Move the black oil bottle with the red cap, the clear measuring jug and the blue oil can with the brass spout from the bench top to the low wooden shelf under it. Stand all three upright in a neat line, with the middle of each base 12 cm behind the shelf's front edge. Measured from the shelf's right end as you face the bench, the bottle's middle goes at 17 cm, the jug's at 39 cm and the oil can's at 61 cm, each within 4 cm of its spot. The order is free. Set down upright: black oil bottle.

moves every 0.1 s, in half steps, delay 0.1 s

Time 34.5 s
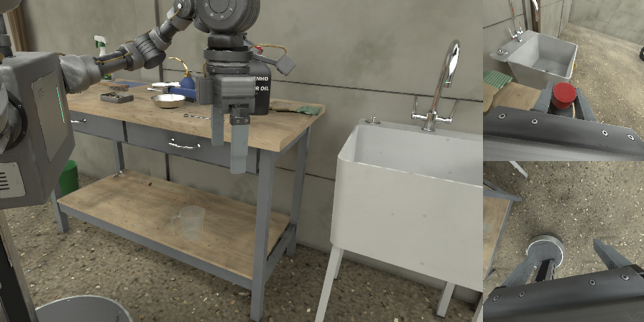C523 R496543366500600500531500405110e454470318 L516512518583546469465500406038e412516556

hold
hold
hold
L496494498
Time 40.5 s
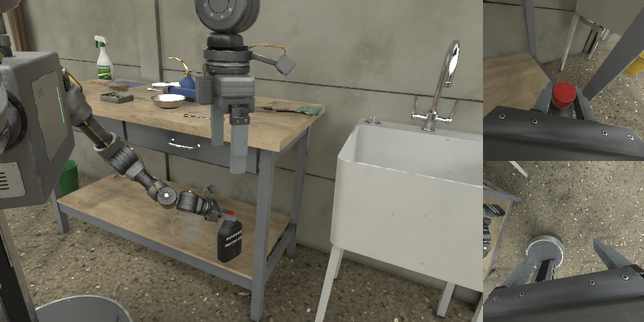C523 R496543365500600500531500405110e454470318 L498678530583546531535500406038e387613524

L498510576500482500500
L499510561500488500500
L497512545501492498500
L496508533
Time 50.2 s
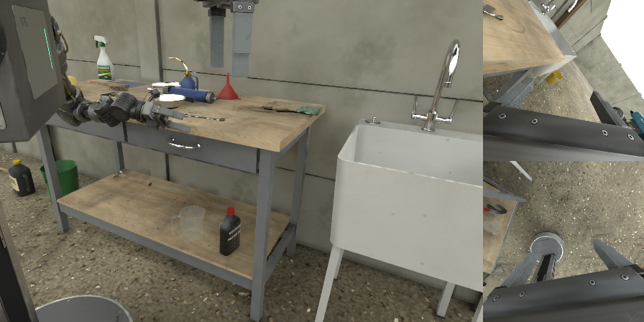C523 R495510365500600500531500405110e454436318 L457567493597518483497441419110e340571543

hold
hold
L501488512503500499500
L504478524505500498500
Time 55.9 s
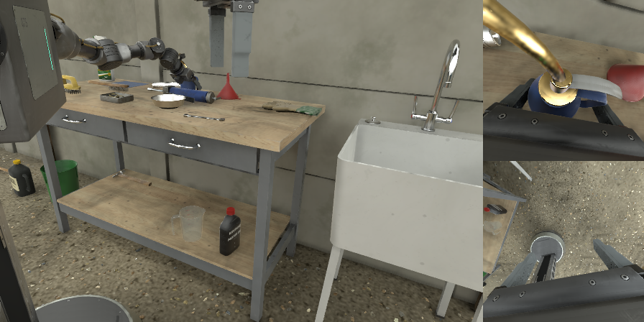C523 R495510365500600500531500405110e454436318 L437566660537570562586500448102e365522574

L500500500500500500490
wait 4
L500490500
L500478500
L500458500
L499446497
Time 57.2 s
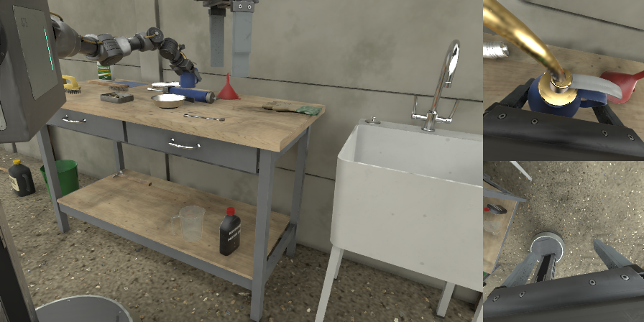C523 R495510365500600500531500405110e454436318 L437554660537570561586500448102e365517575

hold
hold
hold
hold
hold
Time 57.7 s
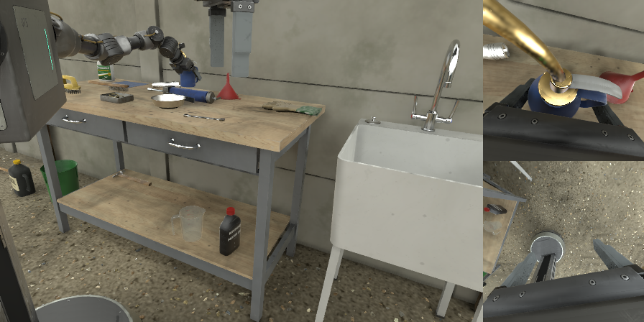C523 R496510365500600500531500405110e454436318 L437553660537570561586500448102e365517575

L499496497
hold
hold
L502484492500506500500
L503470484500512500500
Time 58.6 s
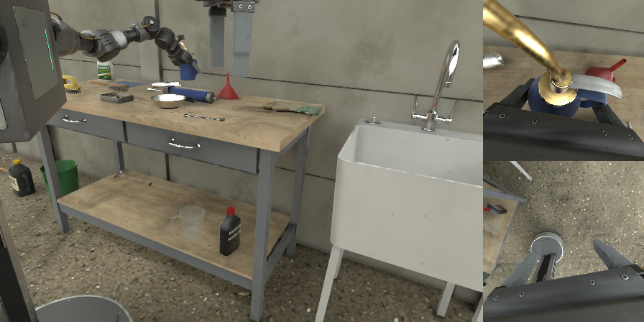C523 R496510366500600500531500405110e454436318 L438542652547570554576500435102e362513576

L501446410500540500500
L500470403500540500500
L504486396500538500500
L509492390497538501500
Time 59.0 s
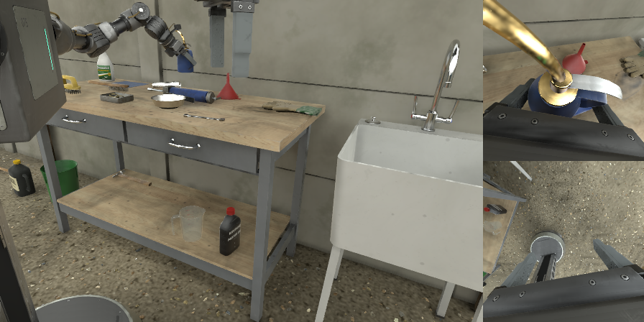C523 R496510365500600500531500405110e454436319 L439533633560569540554501416102e352509577

L515498386497538501500
L517500385500538500500
L517504385500538500500
L516504384498540499500
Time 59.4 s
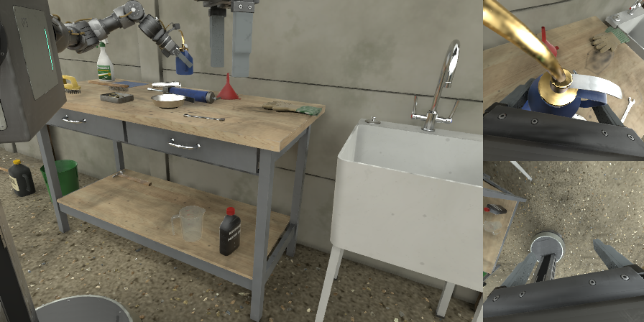C523 R496510365500600500531500405110e454436318 L442533609568570522530501404102e342506576

L515506381498540499500
L510508382500540500500
L507510384500538500500
L501508386500538500500
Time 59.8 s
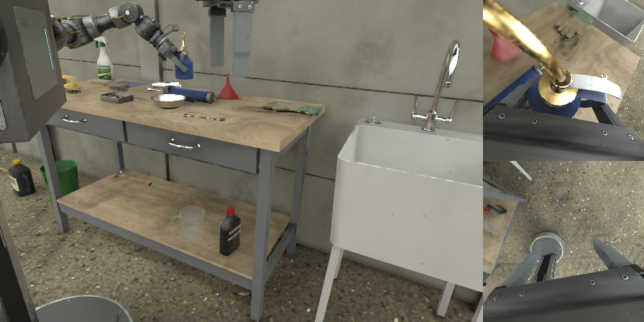C523 R496510366500600500531500405110e454436318 L444535584571570501501501400102e337503575

L493510389498538499500
L487512389498540499500
L483514389500538500500
L479518392500538500500
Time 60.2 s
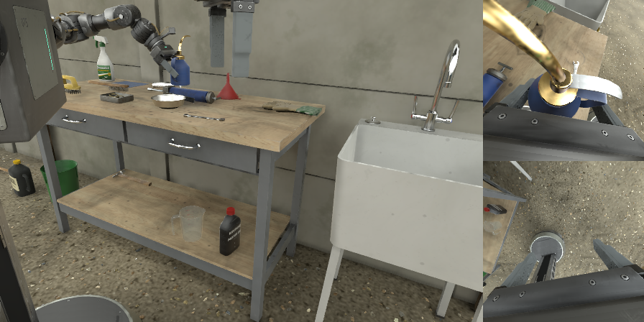C523 R495510365500600500531500405110e454436319 L443537560569570481473500404102e334499574

L475528392498538499500
L470538396498538499500
L467548399500536500500
L466554405500532500500
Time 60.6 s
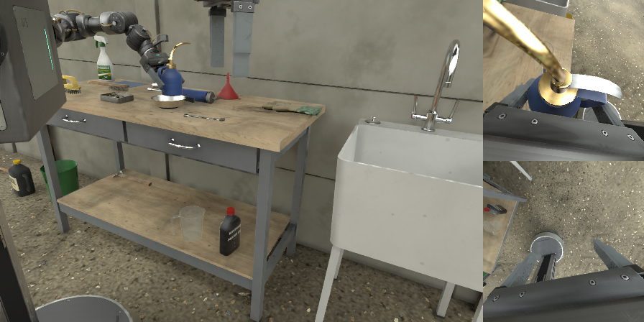C523 R496510365500600500531500405110e454436318 L437545537561570463448500415102e333497574

L466560410500530500500
L464562415500530500500
L461568416498528499500
L462570423498524499500
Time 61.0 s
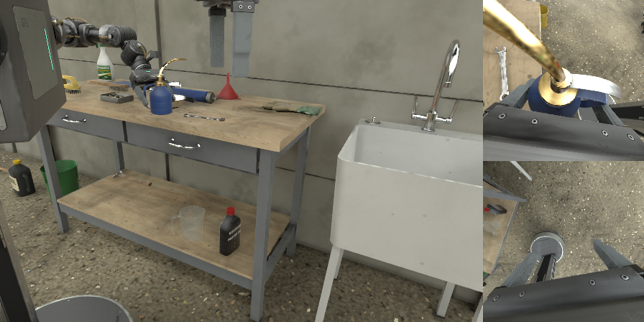C523 R496510365500600500531500405110e454436318 L429558518551570450430500429102e335503575

L463578437500516500500
L465588451500510500500
L466592460500500500500
L466594464500490500500
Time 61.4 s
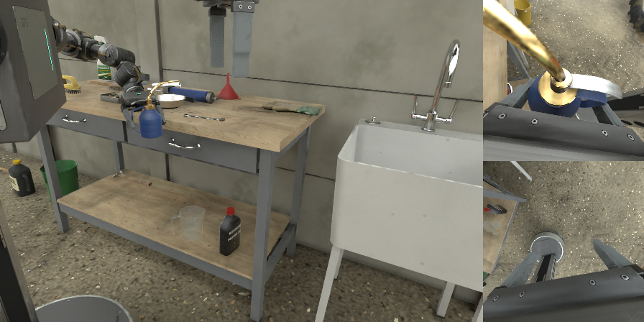C523 R496510365500600500531500405110e454436318 L422577505546570445423500436102e337514574

L460592468500480500500
L456588471500472500500
L454580475500464500500
L457570478500462500500
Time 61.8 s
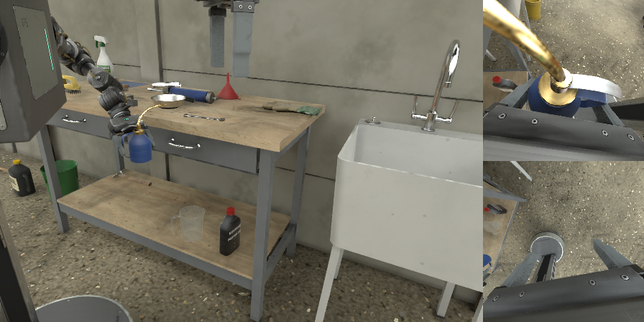C523 R496510365500600500531500405110e454436318 L413597498554569453434500425102e332524571

L461562489500464500500e442558458
L468554498500466500500e445556453
L473548505502468501500
L481540509502474501500
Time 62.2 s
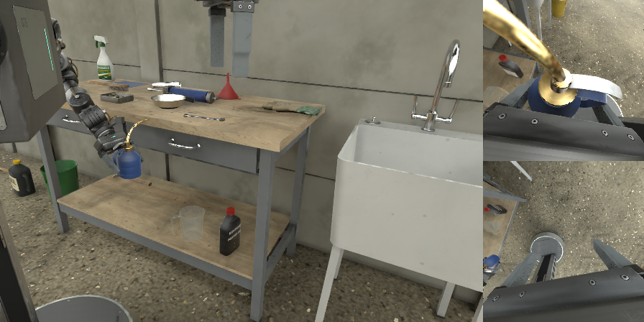C523 R495510365500600500531500405110e454436318 L405610497565570469457500410102e321536563

L486532511500478500500
L491524511500482500500
L493518510500486500500
L494512508500490500500
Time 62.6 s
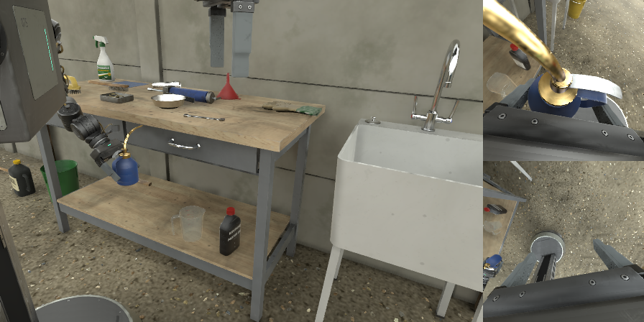C523 R495510365500600500531500405110e454436318 L402617499568570479471500404102e314543556

L498506505
hold
hold
hold
hold
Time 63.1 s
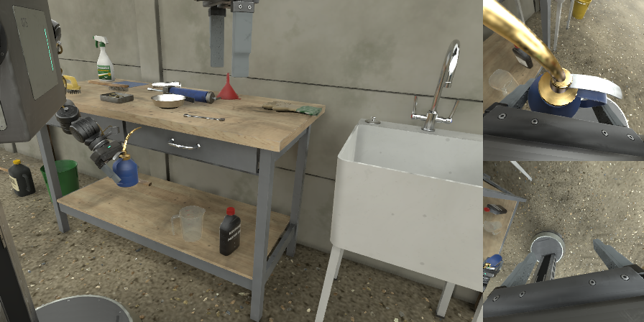C523 R495510365500600500531500405110e454436318 L402619500569570481474500403102e312544554

hold
R500506500 L498504499
R500516500e500516500 L500514500e498516499
R500528500e497530501 L500526500e500530500
R500538500e497540501 L500536500e499540502
R500544500e501544498 L500544500e500544500
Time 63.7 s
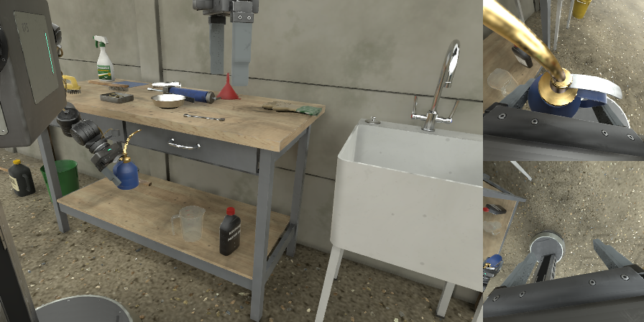C523 R495514365500600500531500405110e454440318 L402622500569570481474500403102e312548554

R498554499e504550495 L498552499e500548496
R501550498e503546497 L498546499e499544497
R501542498e500542500 L500540500e500542500
R500542500e500542500 L500540500e500542500
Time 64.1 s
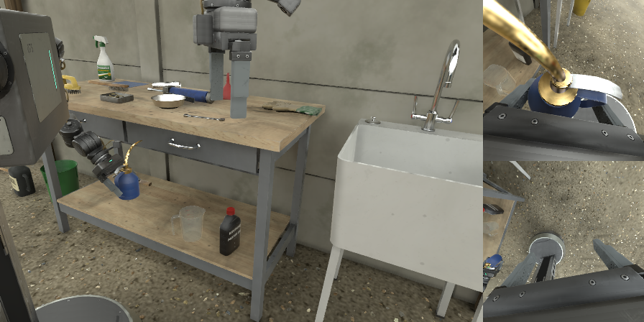C523 R495524365500600500531500405110e455450318 L402633500569570481474500403102e312558553

R500540500e500542500 L500538500e500540500
R500540500e500540500 L500538500e500540500
R500542500e500542500 L500540500e500540500
R498540499e500540500 L498538499e500540500
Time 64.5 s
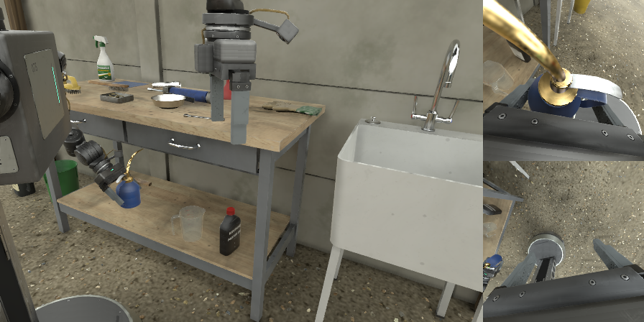C523 R496533365500600500531500405110e455459318 L402642500569570481474500403102e312567553

R498538499e498540499 L498538499e500538500
R500538500e500540500 L499538502e500538500
R501540498e500540500 L500538500e500540500
R501542498e500540500 L500538500e500540500
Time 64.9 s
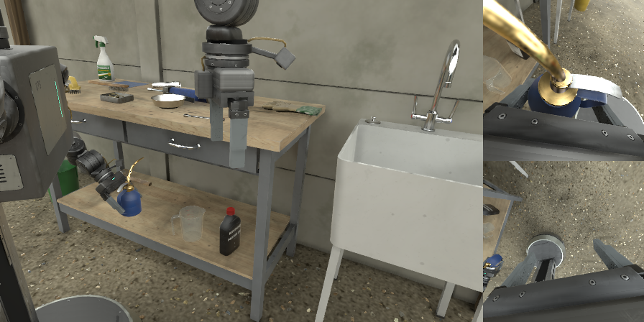C523 R495542365500600500531500405110e455468318 L402651500569570481474500403102e312576553

R500540500e500540500 L500538500e500540500
R500536500e499538502 L498536499e499538502
R500538500e500540500 L498536499e499538502
R498538499e498540499 L500534500e499538502
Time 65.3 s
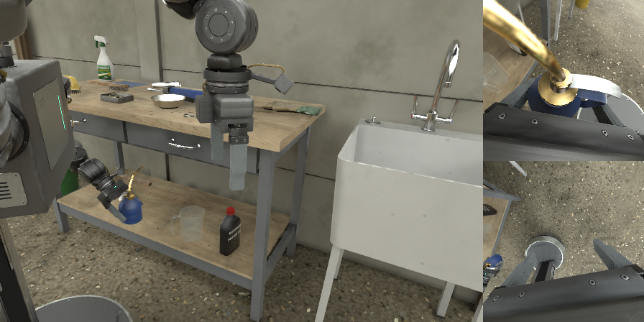C523 R496551365500600500531500405110e455477318 L402660500569570481474500403102e312585553

R498530499e495536502 L500528500e500534504
R500516500e496522505 L500516500e500522504
Le499508502
hold
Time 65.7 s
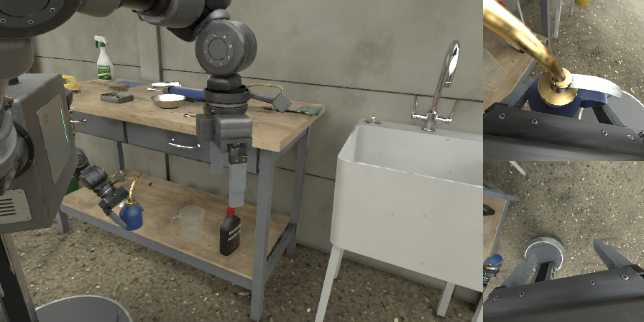C523 R496557365500600500531500405110e454484318 L402666500569570481474500403102e312592554

R499502497
hold
hold
L500508513500496500500
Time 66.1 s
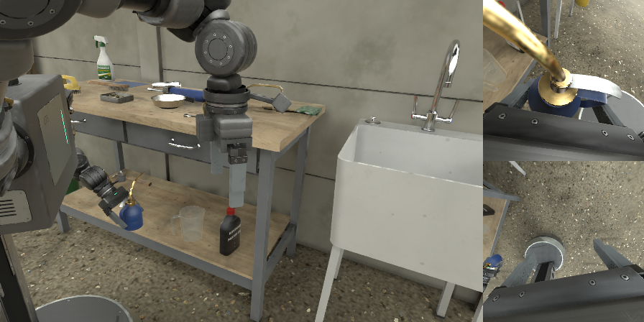C523 R495557365500600500531500405110e454484318 L402666500569570481474500403102e312592554

L501518531500490500500
L502530554501484498500
L502542573503478499500
L501550589502474501500
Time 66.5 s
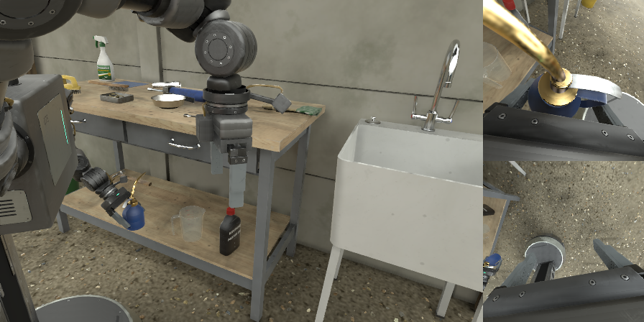C523 R495557365500600500531500405110e454484318 L402670506570570486481500402102e312592554

L504554597500470500500
L503556600500470500500
L501556599502470501500
L501554599502470501500
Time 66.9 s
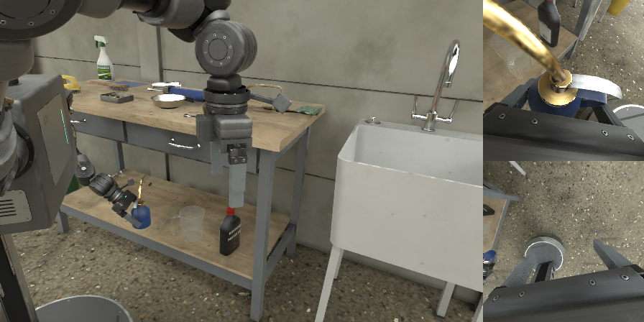C523 R495557365500600500531500405110e454484318 L403682527572570501502500400102e312594553

L499556598502470501500
L501554599500468500500
L499554598500468500500
L499552598502470501500
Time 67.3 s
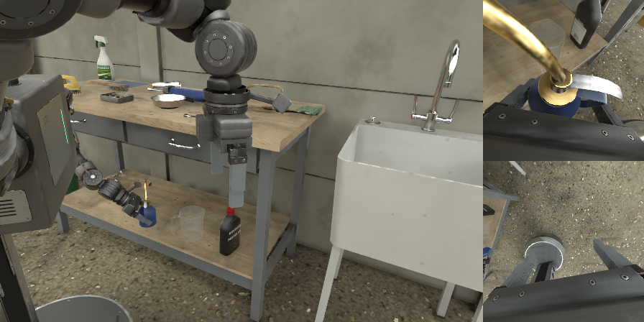C523 R495557365500600500531500405110e454484318 L404695548570570517524500403102e314600550

L499552598502470501500
L496554599502468501500
L497554598501468503500
L497552593499470502500
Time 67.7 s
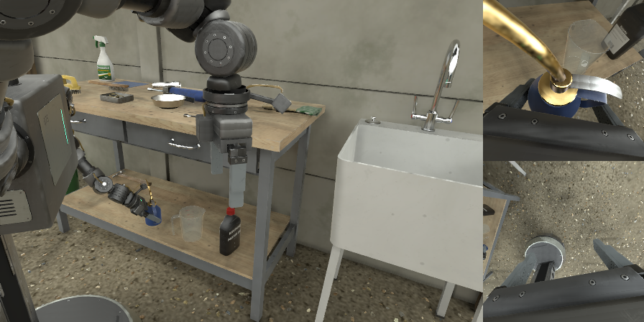C523 R495557365500600500531500405110e454484318 L404707570564569533546500411102e320609545

L497548589500472500500
L496544577502474501500
L498538567502476501500
L498532556502480501500
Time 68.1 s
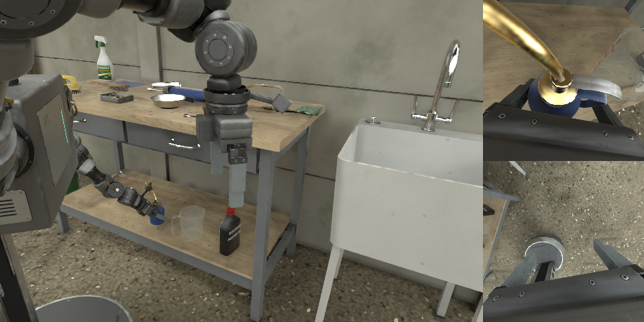C523 R495557365500600500531500405110e454484318 L403718589556570545563499423102e331619541

L497526545502484501500
L497518530501488503500
L500512520499492502500
L500506509500496500500
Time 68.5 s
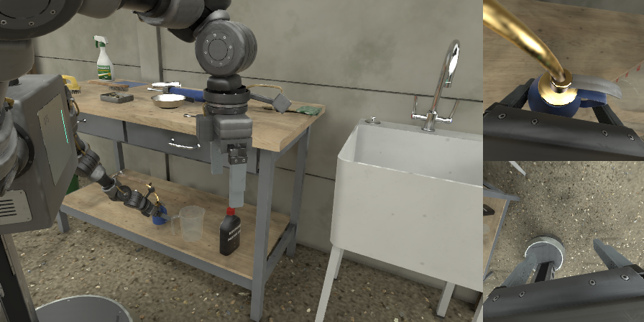C523 R495557365500600500531500405110e454484318 L403724599549570552573500431102e342624537

L498500504
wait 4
L500498500
hold
hold
L500500500
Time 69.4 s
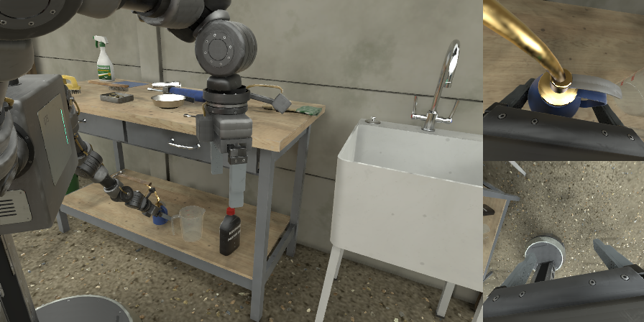C523 R495557365500600500531500405110e454484318 L403725601548570553574500433102e345625537

L500504500
L500506500
L500508500
L500510500
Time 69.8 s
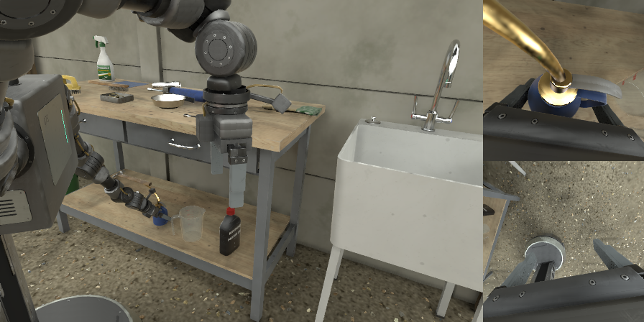C523 R495557365500600500531500405110e454484318 L403727601548570553574500433102e347626536

L500510500
L500508500
L500508500
L499510502
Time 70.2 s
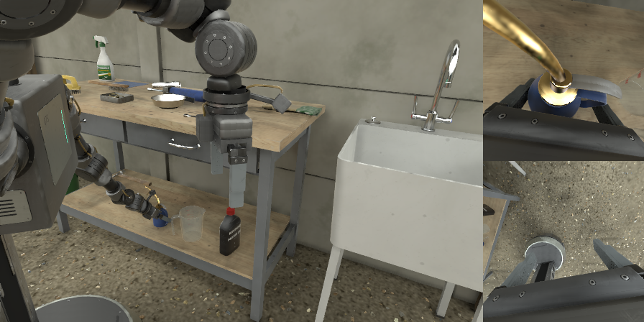C523 R495557365500600500531500405110e454484318 L403729601548570553574500433102e351627535

L498498499
hold
hold
hold
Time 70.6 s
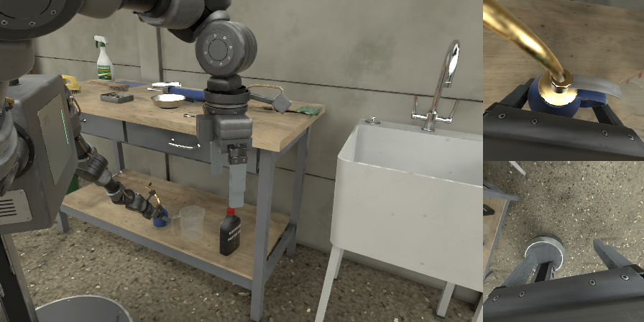C523 R495557366500600500531500405110e454484318 L403729601548570553574500433102e351627534

hold
hold
L499498502500500500510
hold
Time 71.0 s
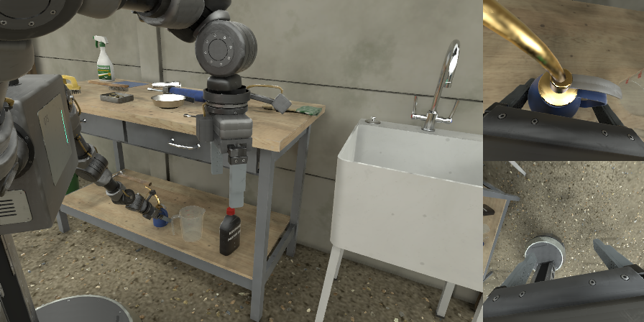C523 R495557365500600500531500405110e454484318 L403729601548570553574500433102e351627534

hold
hold
hold
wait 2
L492490490
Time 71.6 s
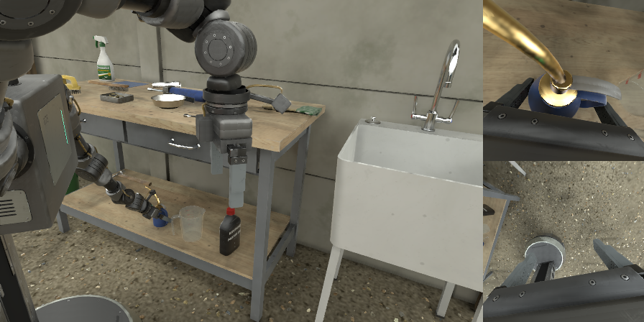C523 R495557365500600500531500405110e454484318 L403729601548570553574500433110e351627535

L481476478
L467460465
L459450455
L449450444
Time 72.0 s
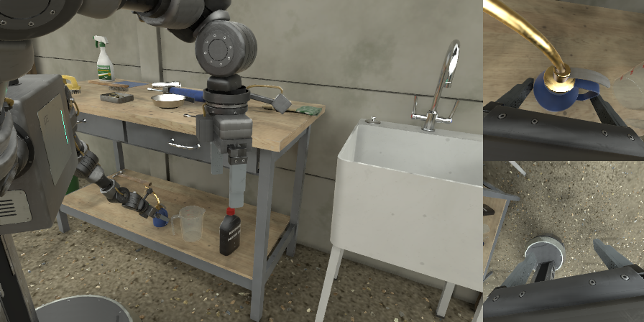C523 R495557365500600500531500405110e454484318 L399724597548570553574500433110e338624537

L447458438
L446470440
L452480447
L457490454
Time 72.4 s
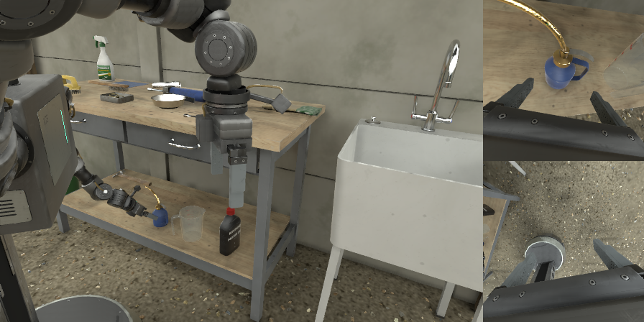C523 R495557365500600500531500405110e454484318 L388715584548570553574500433110e319615539

L466496463
L472500470
L480500477
L489500486
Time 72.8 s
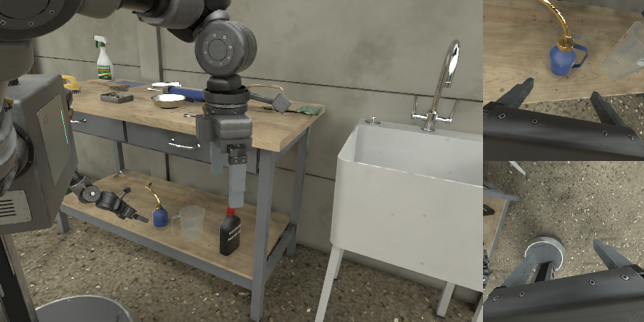C523 R495557365500600500531500405110e454484318 L380713576548570553574500433110e312612536

hold
L500500500
hold
hold
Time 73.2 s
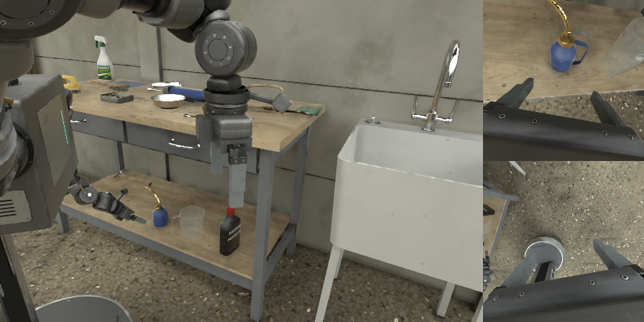C523 R495557365500600500531500405110e454484318 L378713574548570553574500433110e310612535

hold
hold
hold
hold
